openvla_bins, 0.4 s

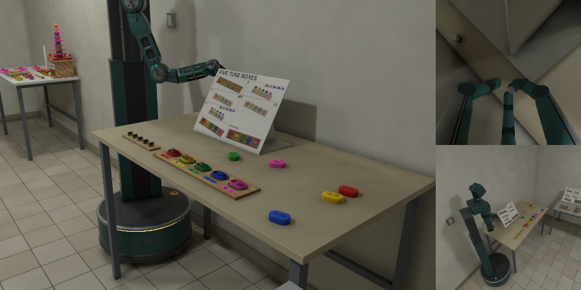R 80 -163 1818, 22 98 0, -74 16 65, 22, tips 0 -24 153, 15 8 155, -15 8 155. Base. Camera 495, 0 -95 -32

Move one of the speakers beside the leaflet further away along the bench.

91 119 159 138 142 128 33 128 128 128 128 128 128 128 128 128 128 128 128
